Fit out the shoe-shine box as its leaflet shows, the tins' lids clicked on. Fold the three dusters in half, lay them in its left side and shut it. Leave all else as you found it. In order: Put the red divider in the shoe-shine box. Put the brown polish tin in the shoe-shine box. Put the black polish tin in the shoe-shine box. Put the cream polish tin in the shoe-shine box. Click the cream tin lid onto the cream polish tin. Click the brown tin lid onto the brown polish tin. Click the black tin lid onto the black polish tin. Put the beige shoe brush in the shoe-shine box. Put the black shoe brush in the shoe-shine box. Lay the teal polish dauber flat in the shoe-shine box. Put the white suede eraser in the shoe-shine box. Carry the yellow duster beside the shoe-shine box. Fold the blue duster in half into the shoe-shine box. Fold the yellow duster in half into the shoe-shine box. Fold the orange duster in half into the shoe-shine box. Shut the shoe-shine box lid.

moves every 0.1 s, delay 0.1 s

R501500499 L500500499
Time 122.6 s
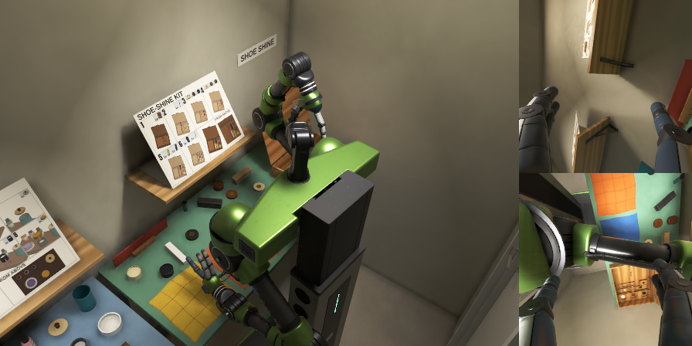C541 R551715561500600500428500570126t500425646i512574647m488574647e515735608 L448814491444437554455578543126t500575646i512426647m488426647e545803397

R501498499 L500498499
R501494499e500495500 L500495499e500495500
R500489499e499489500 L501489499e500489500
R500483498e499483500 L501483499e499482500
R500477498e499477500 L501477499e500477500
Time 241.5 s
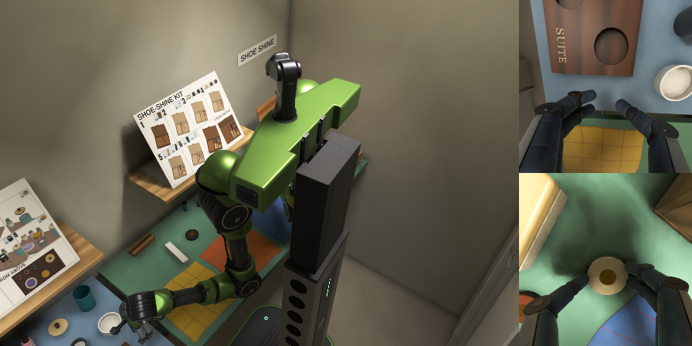C541 R507844624500600509600500504050t500469645i512535647m488536646e545793536 L409823421497600496423501564028t500523645i512479646m488478647e494793454

R500492500
R500490499
R500488499
R501488499
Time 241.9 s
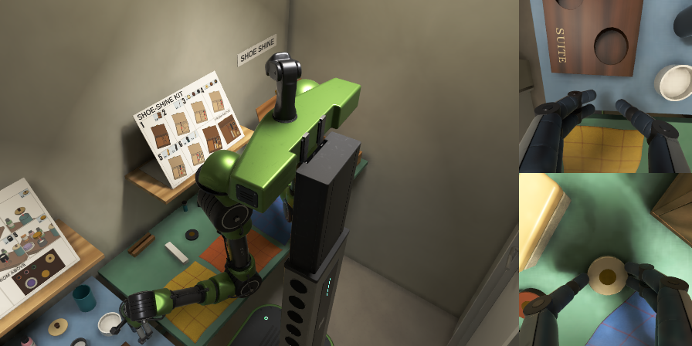C541 R506840624500600509600500504050t500468645i512535647m488536646e545793536 L409823421498600496423501564028t500523645i512479646m488478647e494793454

hold
R501495500
hold
hold
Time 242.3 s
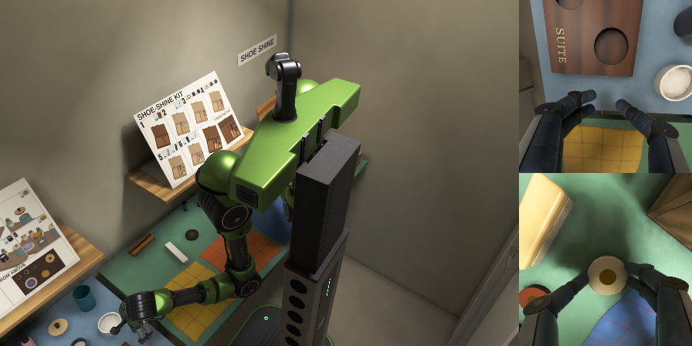C541 R506839624500600509600500504050t500468645i512535647m488536646e545793536 L409823421498600496423501564028t500523645i512479646m488478647e494793454

hold
R502490499
R505478500500501500500
R514466501500504500500
R525461504500508500500
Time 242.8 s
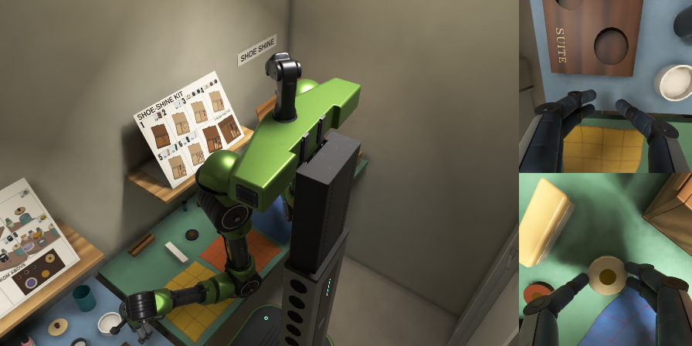C541 R508833624500600509600500503050t500468645i512535647m488536646e545793537 L409823421498600496423501564028t500523645i512479646m488478647e494793454

R537464507500510500500
R545470510500512500500
R551477513500513500500
R553482515500514500500
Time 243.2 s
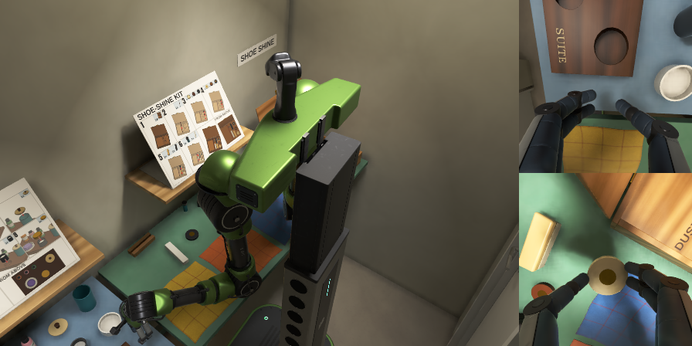C541 R522822627500600509599501490050t500468645i512535647m488536646e544794538 L409823421498600496423501564028t500523645i512479646m488478647e494793454

R554486517499514499500
R554490518499515499500
R553493520500517499500
R553496520500519499500
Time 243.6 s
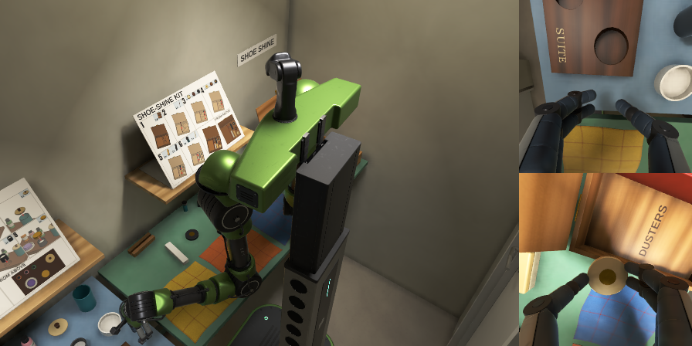C541 R540818634502600508596501472050t500468645i512535647m488536646e544794544 L409823421498600496423501564028t500523645i512479646m488478647e494793454

R550498521501520499500
R548498521501521499500
R546499521501521499500
R544498521500521499500
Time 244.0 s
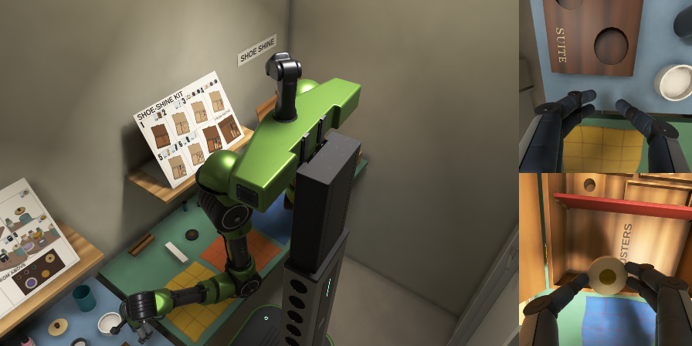C541 R556818641504600508587501450050t500468645i512535647m488536646e546793551 L409823421497600496423501564028t500523645i512479646m488478647e494793454

R544499521500520499500
R543498522501520499500
R544499521501520499500
R544499522501521499500
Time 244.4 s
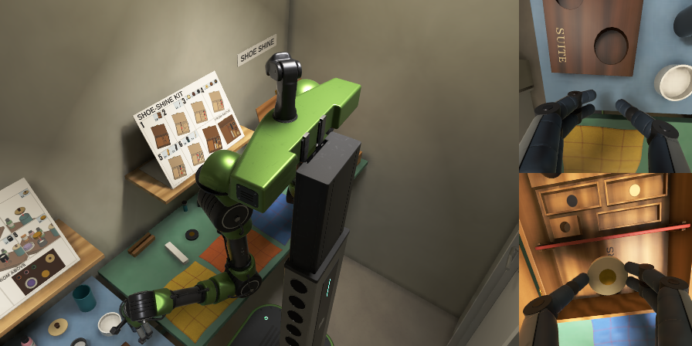C541 R571818649506600507572500431050t500468645i512535647m488536646e550792558 L409823421497600496423501564028t500523645i512479646m488478647e494793454

R546499522501521499500
R547499523500521499500
R549500524500520498500
R550500524499520498500
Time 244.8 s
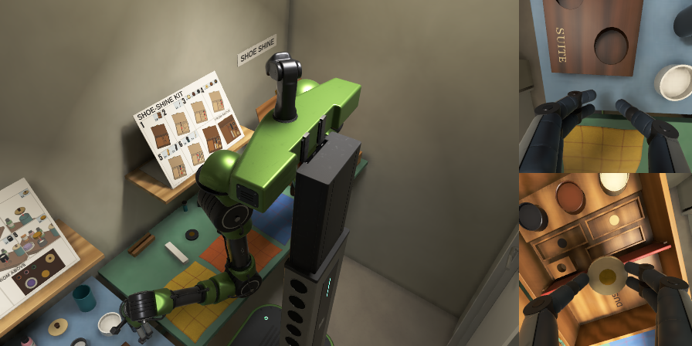C541 R587818657508600505553500415050t500468645i512535647m488536646e556790566 L409823421497600496423501564028t500523645i512479646m488478647e494793454

R551501524499520498500
R552502524499520498500
R552504524499519498500
R551506524499517498500
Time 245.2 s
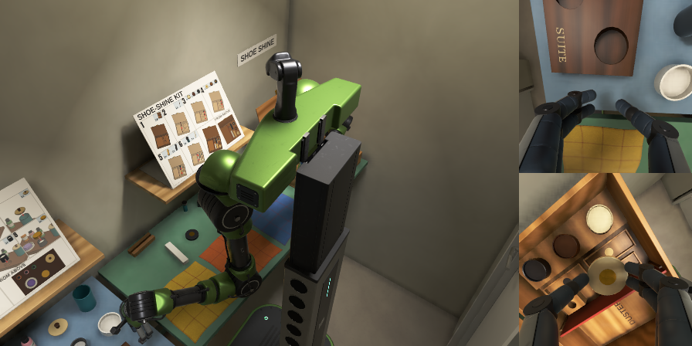C541 R604819666510599501532497405050t500468645i512535647m488536646e563785576 L409823421497600496423501564028t500523645i512479646m488478647e494793454

R546511521500513498500
R539516517500509499500
R526520510
R515520505
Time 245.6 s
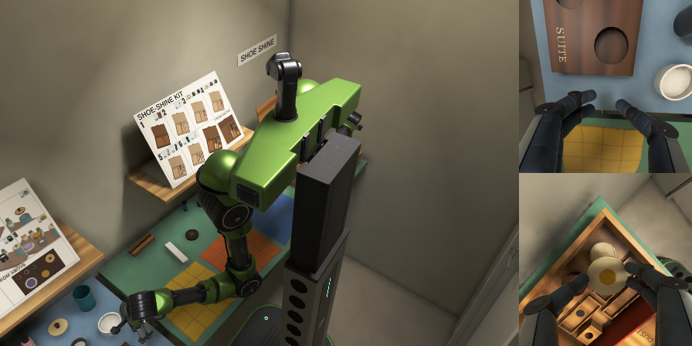C541 R618824673511599498520496402050t500468645i512535647m488536646e570780584 L409823421497600496423501564028t500523645i512479646m488478647e494793454

R506514501501500499500t500518496i500480495
hold
hold
hold
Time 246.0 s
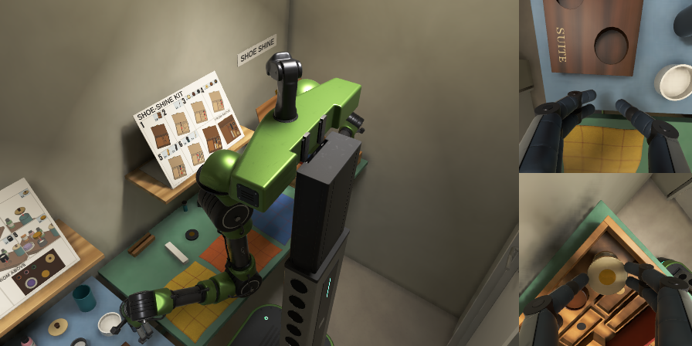C541 R620827673512599499520496402050t500468645i512534646m488535646e571779584 L409823421497600496423501564028t500523645i512479646m488478647e494793454

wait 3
R499499499
hold
hold
R500501499
R501504499501500500500
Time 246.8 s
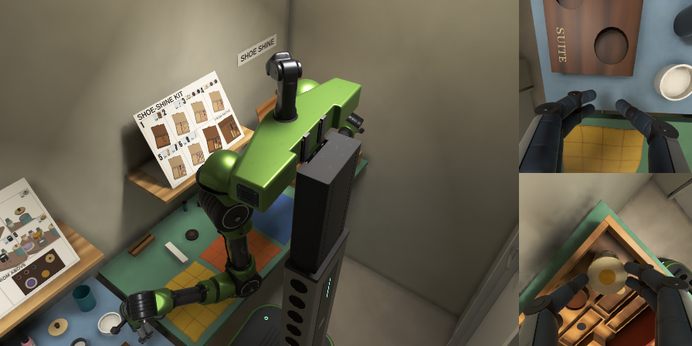C541 R619828673512599499520496402050t500468645i512534646m488535646e570779584 L409823421497600496423501564028t500523645i512479646m488478647e494793454

R502508499501500501500
R502511499
R502513499
R501513499501500500500
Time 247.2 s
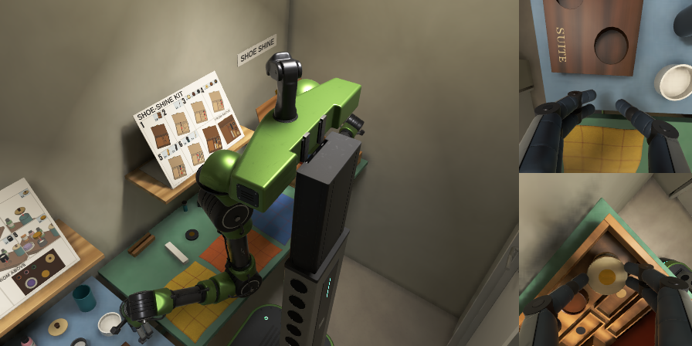C541 R620831673511599500520497402050t500468645i512534646m488535646e571779584 L409823421497600496423501564028t500523645i512479646m488478647e494793454

R500511498
R500507499
R500504499
R500501499
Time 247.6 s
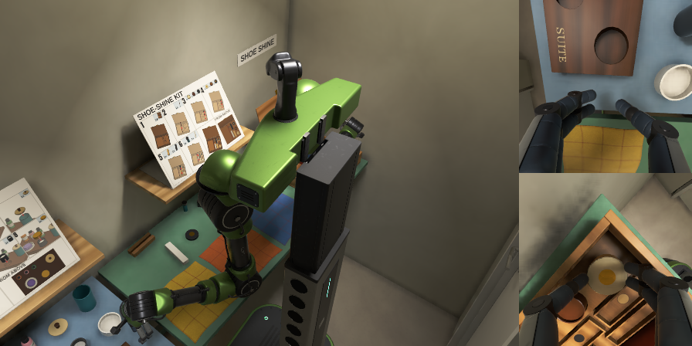C541 R620835673511599500520498402050t500468645i512534646m488535646e571779583 L409823421497600496423501564028t500523645i512479646m488478647e494793454

hold
hold
R500500499
R500501499
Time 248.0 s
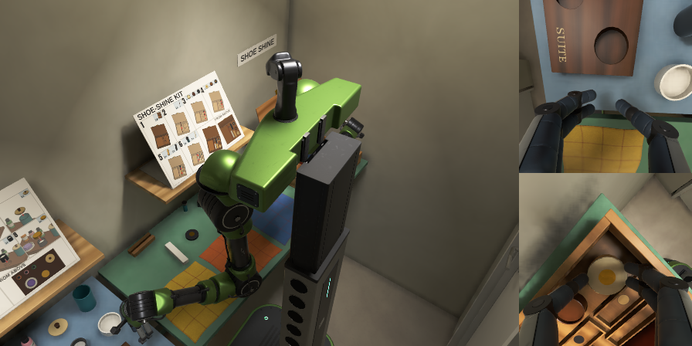C541 R620835673511599500520498402050t500468645i512534646m488535646e571779583 L409823421497600496423501564028t500523645i512479646m488478647e494793454

R500502499
R500502499
R500502499
R500502499
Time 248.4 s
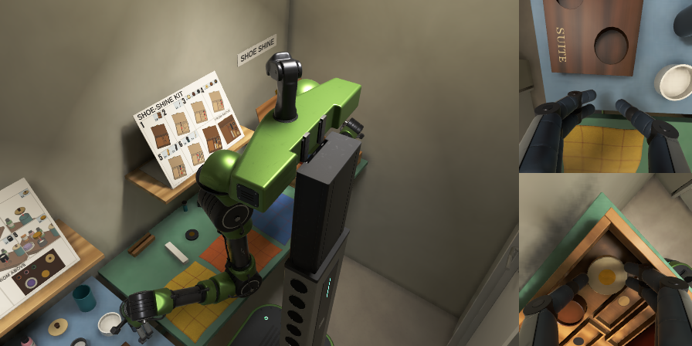C541 R620836673511599500520498402050t500468645i512534646m488535646e571779583 L409823421497600496423501564028t500523645i512479646m488478647e494793454

R500502499
R500502499
hold
hold
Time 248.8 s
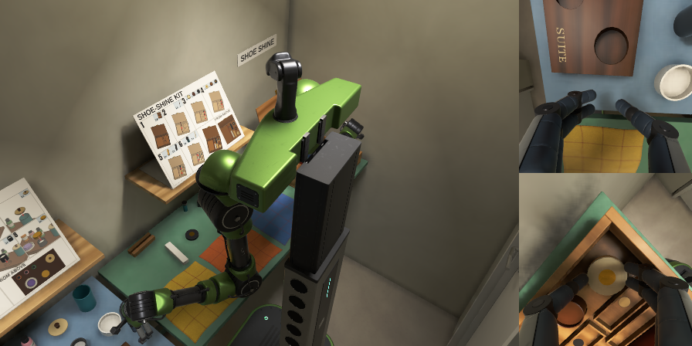C541 R620836673511599500520498402050t500468645i512534646m488535646e571779583 L409823421497600496423501564028t500523645i512479646m488478647e494793454

R500502498
R500503498
R500504498
R500505498
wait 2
R500505499t500522494i500479495m500483497
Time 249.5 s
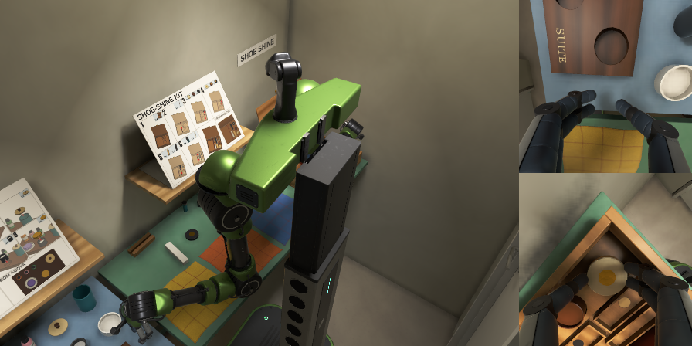C541 R620837674512599500520498402049t500468645i512534646m488535646e571779583 L409823421497600496423501564028t500523645i512479646m488478647e494793454

R500506499t500528491i500474493m500479495
R500507498t500529491m500478495
R500508498i500473493
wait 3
R500508498
R500509498
R500511498
hold
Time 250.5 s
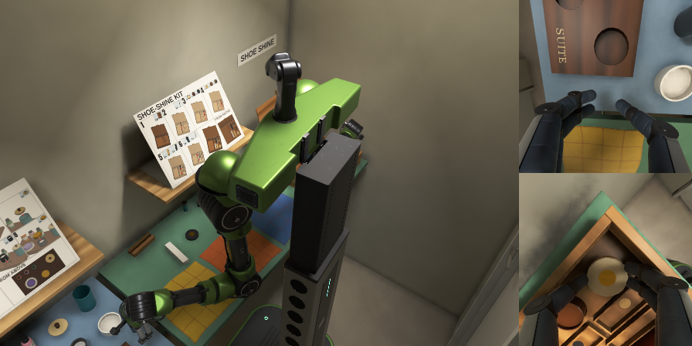C541 R620837673512599500519498402049t500468645i512534646m488535646e571779584 L409823421498600496423501564028t500523645i512479646m488478647e494793454

R500511498
Rt500530489i500475494
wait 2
R500507498
R500504498
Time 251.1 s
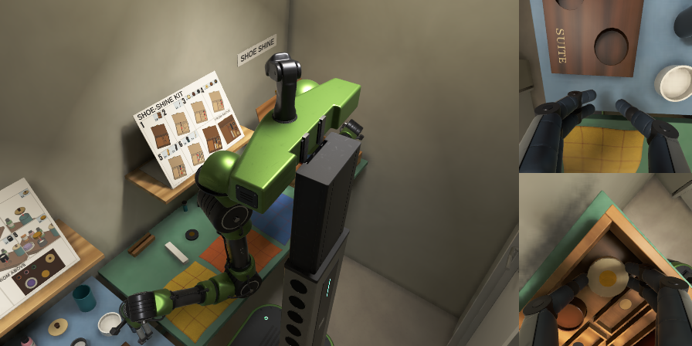C541 R620837674512599500519498402049t500469644i512534646m488535646e571779584 L409823421498600496423501564028t500523645i512479646m488478647e494793454

R500501498
R500498498
R500495498
R500492498
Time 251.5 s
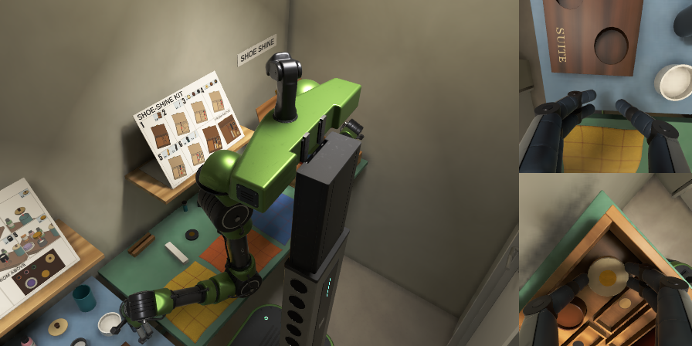C541 R620837673511599500520498402049t500469644i512534646m488535646e571779583 L409823421497600496423501564028t500523645i512479646m488478647e494793454

R500489498
R500488498
R500488499
R501489499
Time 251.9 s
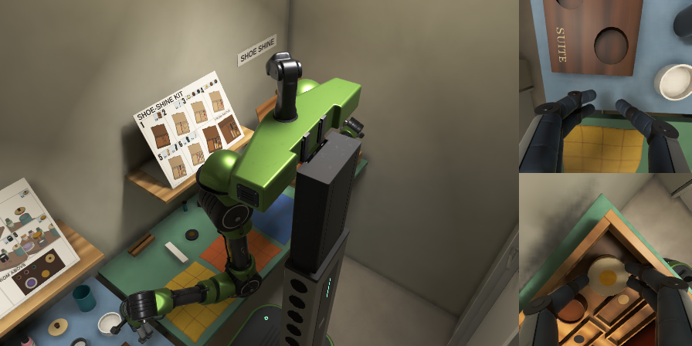C541 R620834673511599500520498402049t500469644i512535646m488535646e571780583 L409823421497600496423501564028t500523645i512479646m488478647e494793454

hold
hold
R500498499
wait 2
R500500499
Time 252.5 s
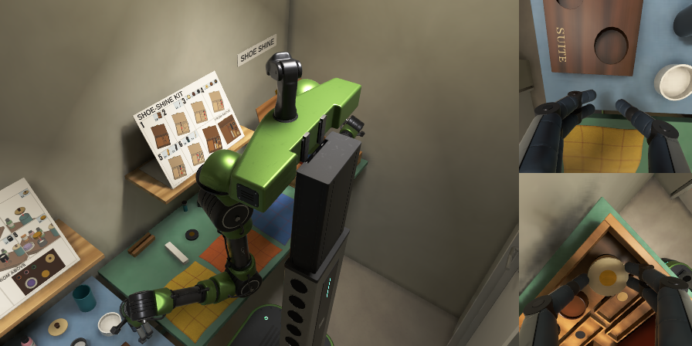C541 R620832673511599500520498402049t500469644i512535646m488535646e571779583 L409823421497600496423501564028t500523645i512479646m488478647e494793454

R499502499
R500503499
R500504499
R500505499
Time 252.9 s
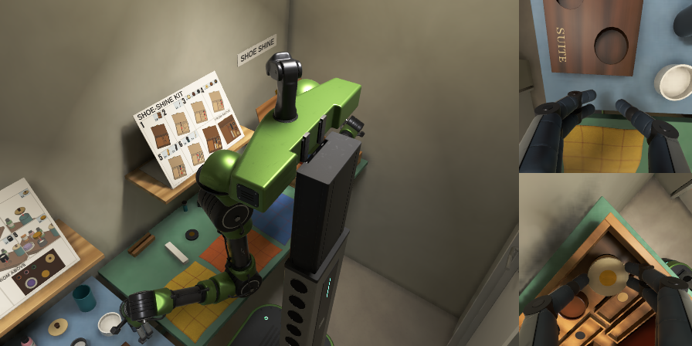C541 R620833673511599500520498402049t500469644i512535646m488535646e571779583 L409823421497600496423501564028t500523645i512479646m488478647e494793454

R500506499
R499506499
R499506499
R500505499
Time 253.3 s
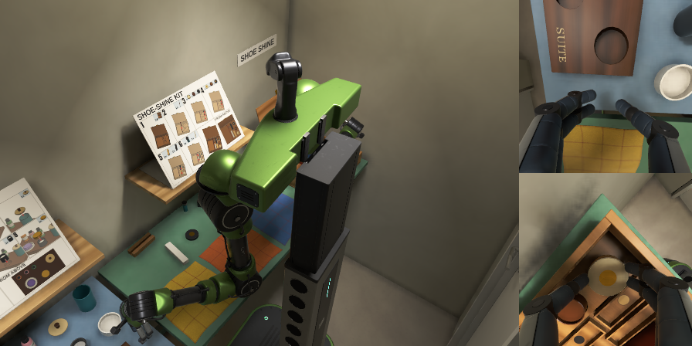C541 R620835674511599500520498402049t500469644i512535646m488535646e571779584 L409823421497600496423501564028t500523645i512479646m488478647e494793454

R500504499
R500502499
hold
hold
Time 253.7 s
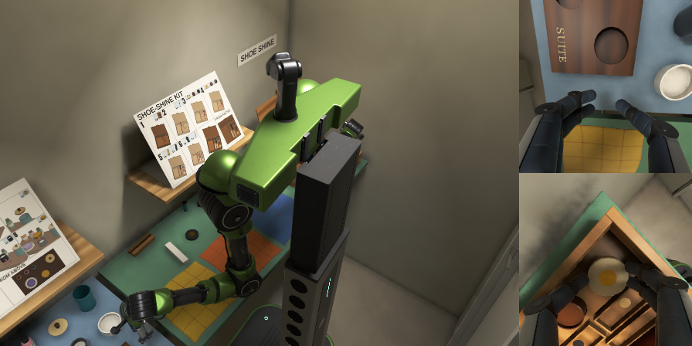C541 R620837674511599500520498402049t500469644i512535646m488535646e571779584 L409823421497600496423501564028t500523645i512479646m488478647e494793454

hold
R500499498t500515496i500486497m500488498
R500499497t500501500i500499500m500499500
Rt500499500i500501500m500501500
R500498496t500498500i500503500m500503500
Rt500498500i500504500m500503500
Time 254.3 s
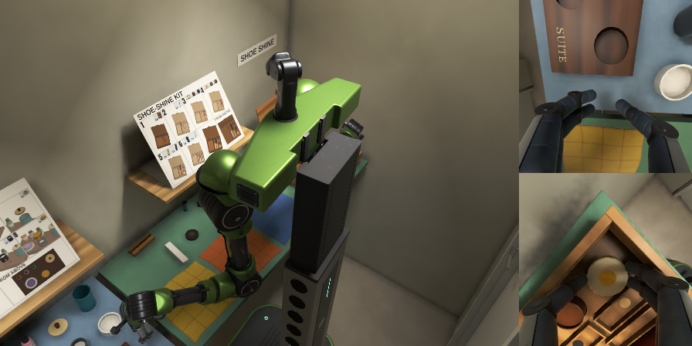C541 R620837673511599500520498402053t500466645i512535647m488537646e571780583 L409823421497600496423501564028t500523645i512479646m488478647e494793454

hold
Rm500501500
Ri500504500m500499500
Ri500505500
Ri500506500
Rm500499500
Ri500506499
Ri500507499
